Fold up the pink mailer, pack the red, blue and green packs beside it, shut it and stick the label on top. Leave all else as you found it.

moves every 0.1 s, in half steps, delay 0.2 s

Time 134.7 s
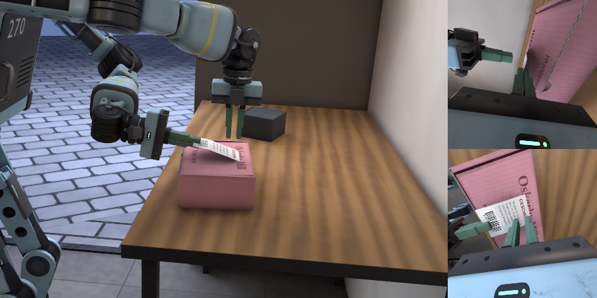C519 R510597536500600500600500501012e453522490 L491598536598518501482598500000e430567609

R502524501
L498500499500500500514
R500512500 L498496499
L496490499
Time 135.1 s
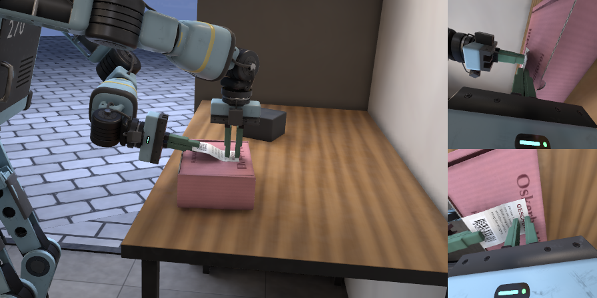C519 R511604536500600500600500501012e452525492 L491599536598517501483598500000e430567609

L481488500
R498508499500500500508 L458490501
R494490500 L435486500
R485470499499500502511 L423482498500498500506e489512503
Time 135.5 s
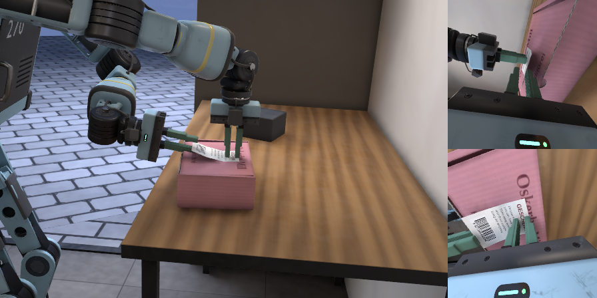C519 R511604536501600500600499501012e452525491 L487597536598517501483598500014e429568610

R458466499 L433478499
R429482498e500464437 L448480498
R435506498 L473490500
R463520498 L492496499
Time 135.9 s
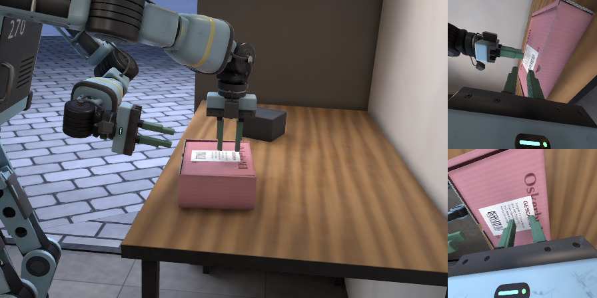C519 R502599536500600500600500501029e452519482 L472593536598518501482598500020e427570610

R485528499
R496528501
R499518502
R497508501
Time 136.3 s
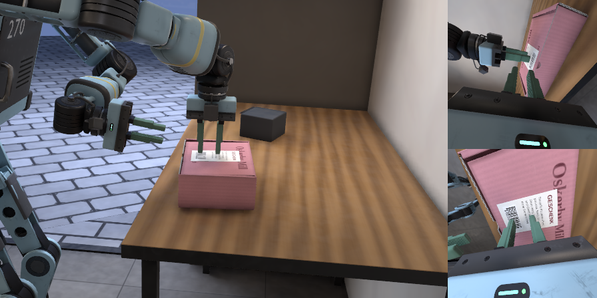C519 R497604536500600500600500501029e452521480 L471592536598518502482598500020e427571610

hold
hold
R498508499
L500500500
